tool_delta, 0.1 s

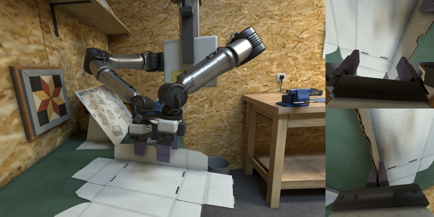R -102 300 611, -8 97 -24, -32 -25 -91, 3. L 3 251 506, -12 99 -7, 28 10 95, 94. Base. Camera 343, -1 22 97, 100 6 0

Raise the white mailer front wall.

R476501505501506475497 L495494502495502470500
